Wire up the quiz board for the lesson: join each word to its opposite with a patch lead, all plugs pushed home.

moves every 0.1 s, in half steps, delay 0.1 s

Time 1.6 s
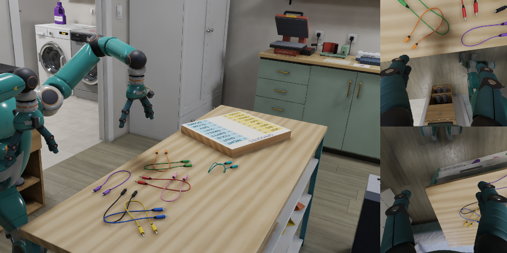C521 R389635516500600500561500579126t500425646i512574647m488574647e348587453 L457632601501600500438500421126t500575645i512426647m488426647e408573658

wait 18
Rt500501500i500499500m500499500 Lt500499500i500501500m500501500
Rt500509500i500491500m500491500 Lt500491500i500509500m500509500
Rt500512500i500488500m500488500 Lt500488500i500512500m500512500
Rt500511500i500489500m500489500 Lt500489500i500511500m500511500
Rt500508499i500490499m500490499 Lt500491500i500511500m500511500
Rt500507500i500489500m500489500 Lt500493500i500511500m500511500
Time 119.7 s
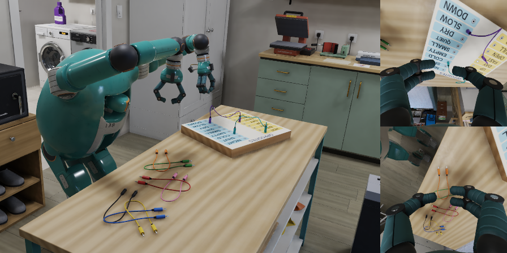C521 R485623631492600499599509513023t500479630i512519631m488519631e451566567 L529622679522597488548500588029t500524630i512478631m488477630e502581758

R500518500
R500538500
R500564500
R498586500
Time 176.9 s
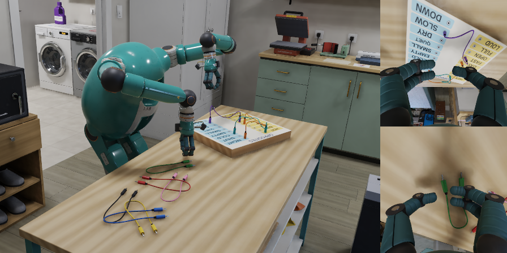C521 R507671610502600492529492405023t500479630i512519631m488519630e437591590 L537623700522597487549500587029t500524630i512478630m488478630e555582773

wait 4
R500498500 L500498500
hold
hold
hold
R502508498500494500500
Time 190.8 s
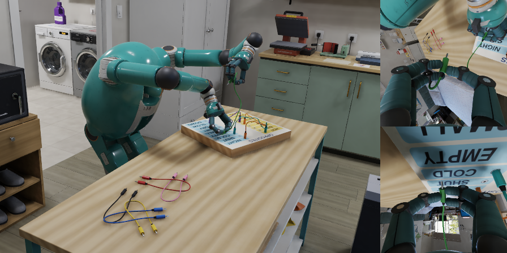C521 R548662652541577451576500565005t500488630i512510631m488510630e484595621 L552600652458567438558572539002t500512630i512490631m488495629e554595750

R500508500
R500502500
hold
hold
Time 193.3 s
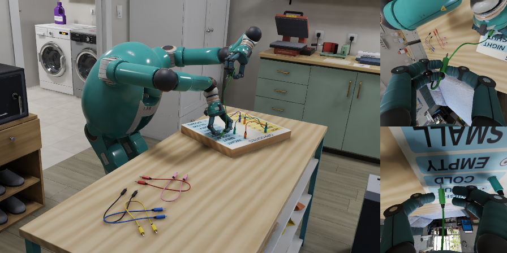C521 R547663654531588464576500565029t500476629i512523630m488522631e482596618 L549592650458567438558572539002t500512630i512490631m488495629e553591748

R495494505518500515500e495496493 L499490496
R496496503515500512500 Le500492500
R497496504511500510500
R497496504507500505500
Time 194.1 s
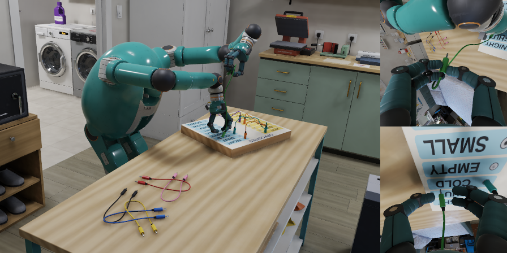C521 R545662656519596478576500565029t500476629i512523630m488522631e481595616 L549590649458567438558572539002t500512630i512490631m488495629e553589747

hold
hold
hold
hold
hold
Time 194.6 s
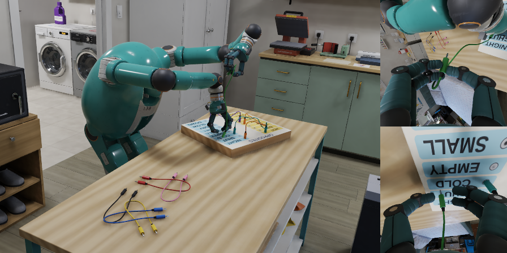C521 R545662656519596478576500565029t500476629i512523630m488522631e481595616 L549590649458567438558572539002t500512630i512490631m488495629e553589747

R502500498500500502500
R510502485499502508500
R518504472498502512500
R518506468496504514500 Lm500500501
R516504472496504512500
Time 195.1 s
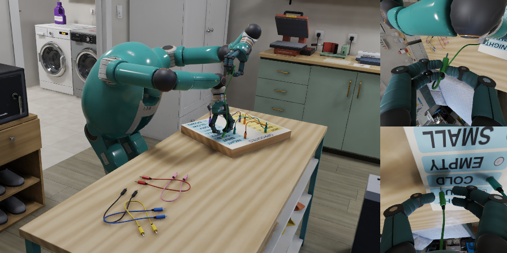C521 R547662653514596477576504564029t500476629i512523630m488522631e482596618 L549590649458567438558572539002t500512630i512490631m488495629e553589747

R510502485
R503500494500500502500
hold
hold
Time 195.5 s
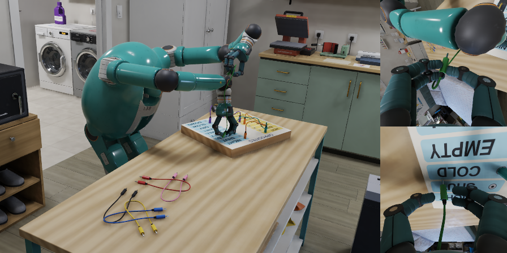C521 R549663649508597476577509563029t500476629i512523630m488522631e484596619 L549590649458567438558572539002t500512630i512490631m488495630e553589747

hold
Rt500505500i500495500m500495500
hold
Rm500495500
Rt500503500i500495500m500495500
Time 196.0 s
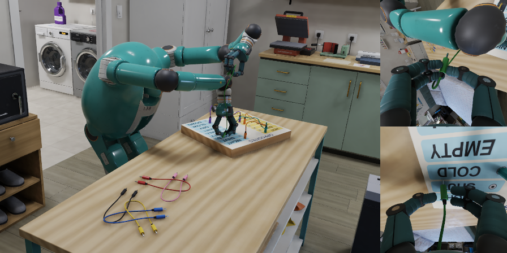C521 R549663649508597476577509563023t500479629i512520630m488519631e484596620 L549590649458567438558572539002t500512630i512490631m488495630e553589747

Rt500502500i500495500m500495500
Rt500503500i500495500m500495500
Rt500503500i500495500m500495500
Rt500504500i500495500m500495500
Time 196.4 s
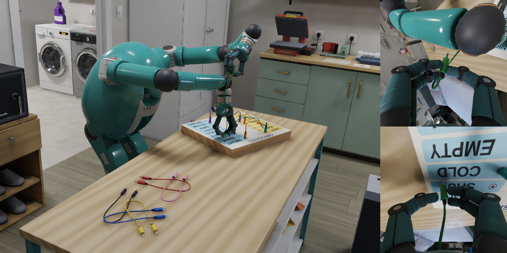C521 R549663649508597476577509563014t500483629i512514630m488513631e484596619 L549590649458567438558572539002t500512630i512490631m488495630e553589747

Rt500504500i500495500m500495500
Rt500504500i500495500m500495500
Rt500499500i500499500m500495500
Rt500500499i500499499m500499499
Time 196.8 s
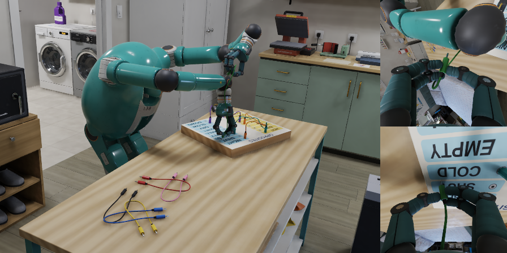C521 R549663649508597476577509563005t500487630i512510631m488508631e484596619 L549590649458567438558572539002t500512630i512490631m488495630e553589747

Rt500503497i500497497m500499498
Rt500506496i500496497m500498497
Rt500506497i500495497m500497498 Lm500501499
Rt500506498m500497499
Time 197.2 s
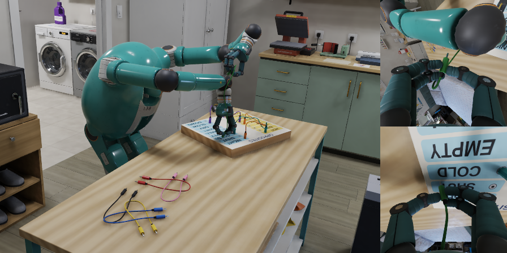C521 R549663649508597476577509563004t500487628i512510630m488506629e484596619 L549590649458567438558572539002t500512630i512490631m488495630e553589747

Ri500493497
Rt500505498m500499500
Rt500504498i500494497
hold
hold
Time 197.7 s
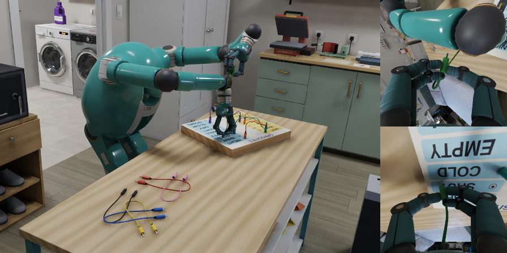C521 R549663649508597476577509563003t500488629i512510631m488505629e484596619 L549590649458567438558572539002t500512630i512490631m488496630e553589747

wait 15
R500490502 L504500488500502498500
R496478503t500503498i500493496m500500501 L513500478499502494500
R485466508 L536504485496504485500
R472460516500498500500 L560508506495506479500
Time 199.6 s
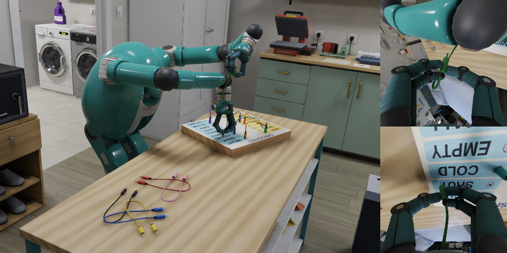C521 R548660649508597476577509563003t500488629i512510631m488505630e484595619 L551590646460568439561570538002t500512630i512490631m488496630e552588744

R456460526501496496500e480470481 L574514538494508471500
R443464533503492494500e471470472 L580520563491510464500
R431470533505488493500e466476467 L575526576491514460500
R429470535505488491500i500493496m500499499 L570530580493514459500
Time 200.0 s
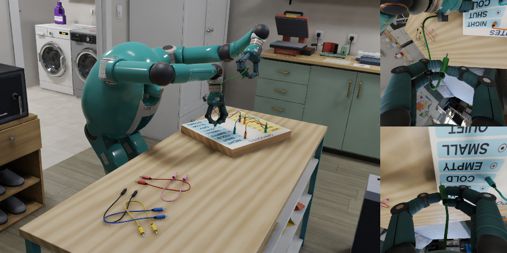C521 R538652655513597477574506567003t500487629i512510631m488505630e479589615 L567594656472572437578556529002t500512630i512490631m488496630e553588749

R439456532506486489500t500504498 L568534578495514459500t500495497i500506498m500501499
R456446528506484489500t500505498i500492495m500498498 L568546580495514461500e511524582
R491436525504484486500 L566554577496512467500e508526580
R523434523504484486500 L563564571499508476500
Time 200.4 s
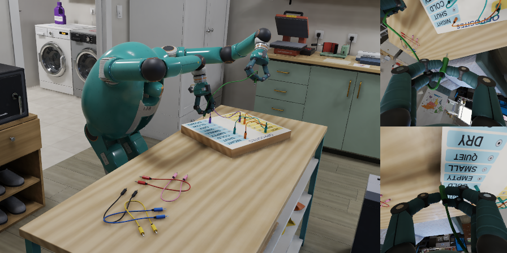C521 R527641662524595483566496575003t500487629i512510631m488504629e472584609 L583603673488576436593531518002t500512630i512490631m488496629e557593765

R547444526504484486500t500504499i500492496m500499500 L558578562500504486500
R563454530504484486500 L552586551
R567478539502484486500 L544600536
R565502543502486486500t500504498 L534606521
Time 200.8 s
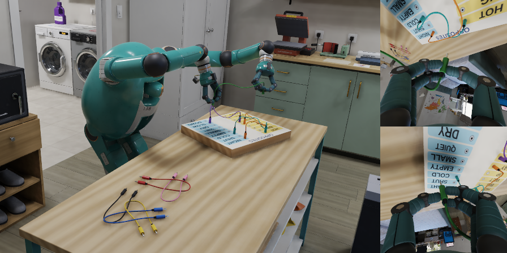C521 R538630668536593489556488582003t500488630i512510631m488504630e473580612 L595620685493576436596522516002t500512630i512490631m488496629e557601778

R555530542502486486500t500505497i500493497e531518526 L520606505e497544508
R544552536502488488500 L509600493
R529566528501492492500t500506497m500498499 L503588490500500500500
R517574520501494494500 L499576490
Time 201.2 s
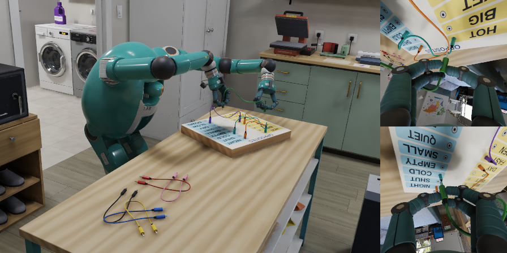C521 R549638677545589494547483587003t500488630i512510632m488504630e480584618 L599643686493576436596522516002t500512630i512490631m488496629e556612780

R511568511t500505497 L499554494
R505558507 L499538496
R501548504t500505497 L500522500
R500538502 L500510500
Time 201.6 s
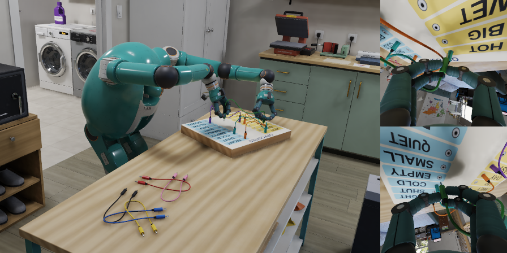C521 R551652680546588495545482587002t500488630i512510632m488503629e483593619 L599654685493576436596523516002t500512630i512490631m488496629e555618779

R500524500
R500514500
R502506500
hold
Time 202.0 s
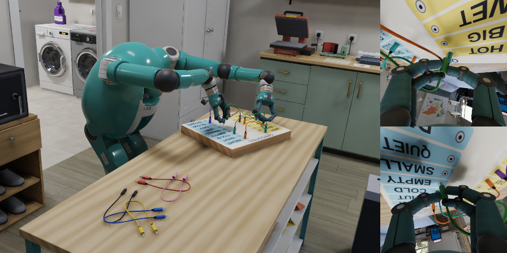C521 R551656680546588495545481587002t500488630i512510632m488503629e484596620 L599655685493576436596522516002t500512630i512490631m488496629e555619779

hold
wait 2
R498510500 L502510502
R496520499504500503500 L502520502
R499522504e500508500 L496522501
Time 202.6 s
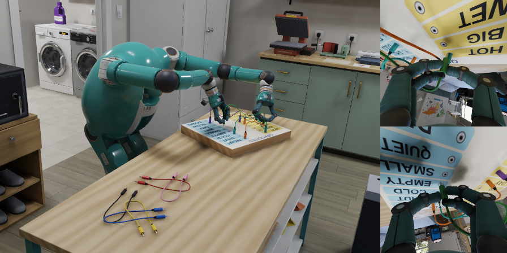C521 R551658680546589495545481587002t500488630i512510632m488503629e484597620 L599656685493576436596522516002t500512630i512490631m488496629e555619779

R503516508504500503500e505504507 L490514499
R506508515 L484506498
R508504517 L482504498
R507498511 L488500498
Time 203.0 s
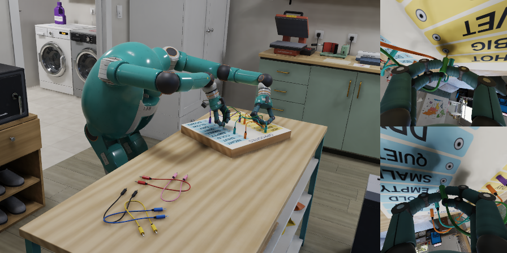C521 R551661682545589497545480587002t500488630i512510632m488503629e485599621 L597659685493576436596523516002t500512630i512490631m488496629e555621780

hold
hold
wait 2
R500504500 L500502500502502500500
R498506500 L500504500504502501500
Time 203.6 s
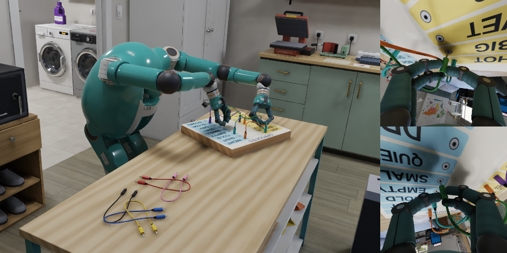C521 R552661683545589497545480587002t500488630i512510632m488503629e486599622 L596659685493576436596522516002t500512630i512490631m488496629e555621781

R498508500500500498500 L500508500
R500506500 L500508500
R500504500 L500506500
hold
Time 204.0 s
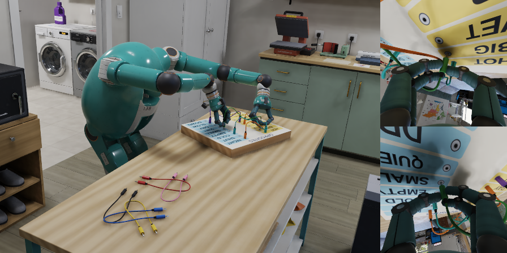C521 R552662683546589497545480587002t500488630i512510632m488503629e485600622 L596660685492577437596522515002t500512630i512490631m488496629e555622780

L500502500
hold
hold
L500496500502500500500
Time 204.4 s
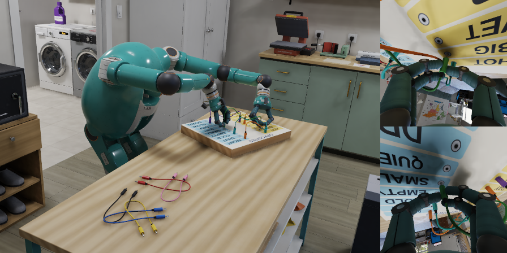C521 R552662683546589497545480587002t500488630i512510632m488503629e485600622 L596660685492577437596522515002t500512630i512490631m488496629e555622780

L502490498504500501500
L503492496506500499500
Rt500506496i500492496m500499499 L501496494510500499500
hold
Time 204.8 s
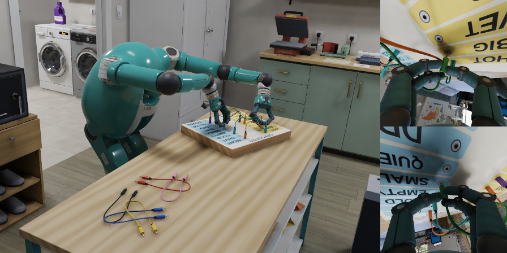C521 R552662683546589497545480587002t500488630i512510632m488503629e485600622 L596659684492579439596522516002t500512630i512490631m488496629e555620779

hold
hold
hold
Rt500507496m500498499
Ri500491495
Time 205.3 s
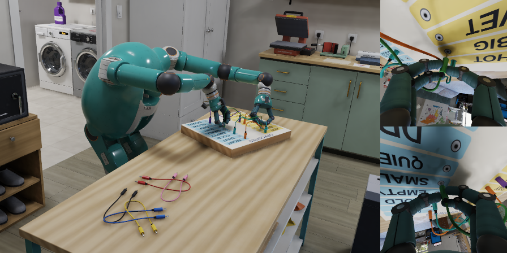C521 R552662683546589497545480587001t500488630i512511632m488503629e485600622 L596659684492581442596521517002t500512630i512490631m488496629e555619777

hold
hold
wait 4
L500502502
L500506502498500500500
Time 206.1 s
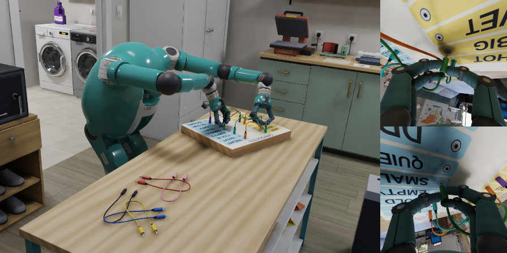C521 R552662683546589497545480587001t500488630i512511632m488501628e485600622 L596659684492581442596521517002t500512630i512490631m488496629e555619777

L498506502496500497500
L498506502e501498508
L500506500
L500506498
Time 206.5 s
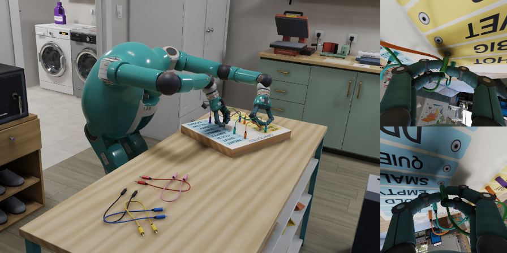C521 R552662683546589497545480587001t500488630i512511632m488501628e485600622 L596660684493580441596521516002t500512630i512490631m488496629e555620779

hold
hold
hold
L500502500
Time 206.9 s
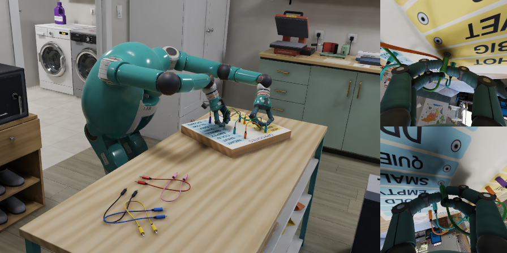C521 R552662683546589497545480587001t500488630i512511632m488501628e485600622 L596661684493580441596521516002t500512630i512490631m488496629e555620779

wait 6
Rt500512492i500486492m500495497 L500502500t500491495i500509495m500504498
R502504500t500518487i500481488m500490493 L500504500t500486491i500513492m500508495
R502508500t500521484i500478486m500488492 L500508500t500482487i500517489m500511492
R500510500 L500510500t500480485i500520488m500511492
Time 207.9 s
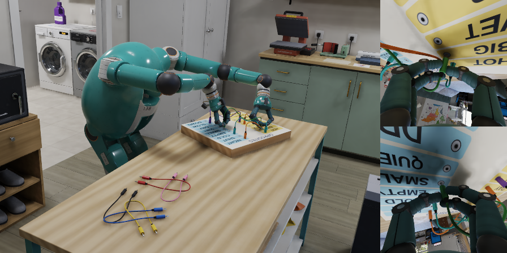C521 R552663683546589497545480587000t500489629i512511633m488499627e485600622 L596661684493580441597521516000t500511630i512489631m488498628e555620779

R500512500t500521484i500477485 L498512498t500480484i500522487m500509494
R500512500i500476484 L498514498
R500514500 L498514498t500480484m500509494
L498510500
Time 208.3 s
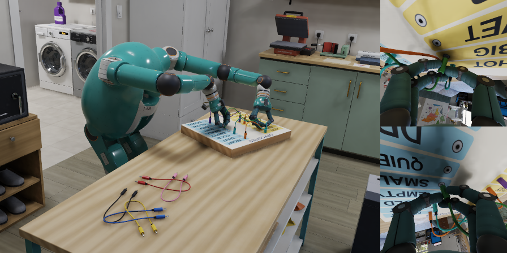C521 R552664683546589497545480587000t500490629i512512633m488497627e486601622 L596662684493580440597520516000t500510629i512489632m488502626e555621778

hold
R502508502
hold
hold
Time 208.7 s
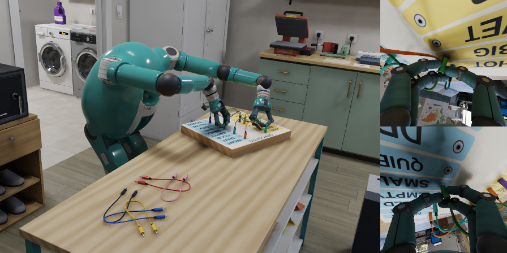C521 R552664683546589497545480587000t500491629i512512633m488497627e486601622 L596662684493580440597520516000t500510629i512488632m488502626e555621778

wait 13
Ri500477485m500491493 Li500522487
Rt500515489i500481488m500497497 Lt500485489i500518490m500503497
Rt500503497i500493494m500509502 Lt500497496i500506495m500491501
Rt500493500i500503497m500517503 Lt500506500i500497498m500483504
Rt500491501i500505498m500517504 Lt500508501i500495499m500483504
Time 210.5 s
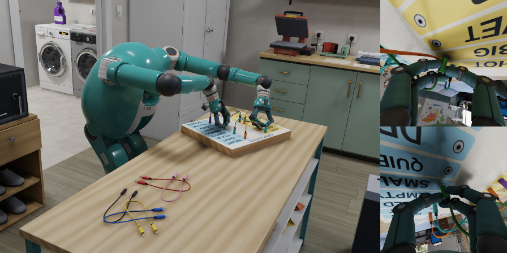C521 R552664683546589497545480587000t500490629i512512633m488498627e486601622 L596662684493580440597520516000t500510629i512488632m488501626e555621778

Rt500491501i500505498m500517503 Lt500509502i500494500m500484504
Rt500495501i500504500m500510502 Lt500505501m500489503
Rt500499501i500501500m500504501 Li500498500m500492502
Rt500501500 Lm500494501
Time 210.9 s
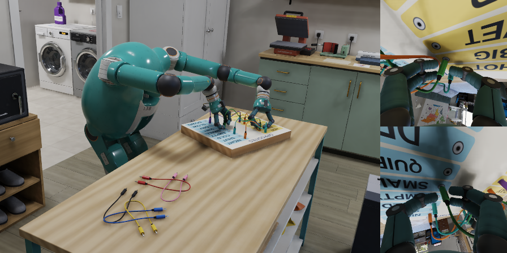C521 R552665683546589497545480587018t500481629i512517630m488517631e486602622 L596664684493580441596521516018t500518630i512483630m488484630e555621778

Rm500499500 Lt500499500i500501500
R500500500500500502500 Lt500499500m500499500
R498498500499498508500 L500498500506500499500
R498494500500498516500 L500496500515500496500m500502500
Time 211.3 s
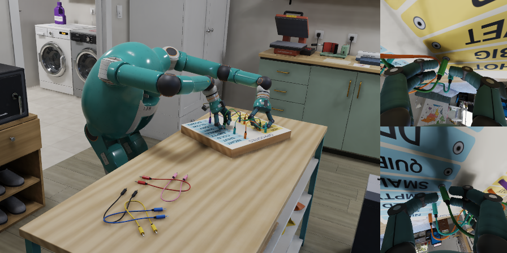C521 R552665683545589497545480587018t500482629i512517631m488517631e486602622 L596663684493580441596521516020t500518630i512483630m488479631e555621778

R500490498501498524500 L500492500525502495500m500502500
R500488500502498531500 L502490502531502494500m500503500
R498486500502498534500 L502488502538502491500
R498486500502498534500 L501488504540502491500m500502500
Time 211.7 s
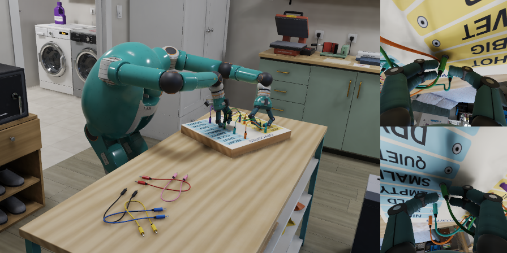C521 R552663683527596498547489588018t500482629i512517631m488517631e488599625 L596662685496590457597513519018t500518629i512483630m488482631e556616773

R498488502502498531500 L502488502540502491500
R498490502503498527500 L502490502535502493500
R498492500501498520500 L500490502529502494500
R498494498500498514500 L500492502525502493500
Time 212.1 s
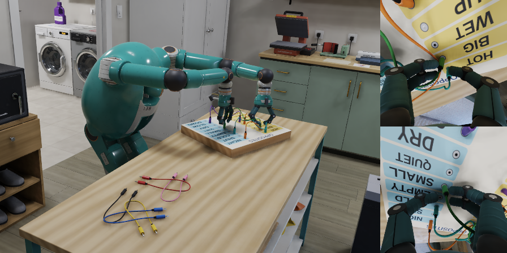C521 R551660683505600500547498588018t500482629i512517631m488517631e492598632 L596660686501599483598502519017t500518630i512483630m488484631e556609760

L500494500521500495500
R500500500500500502500 L500496500515500496500m500500499
L500498500508500499500
hold
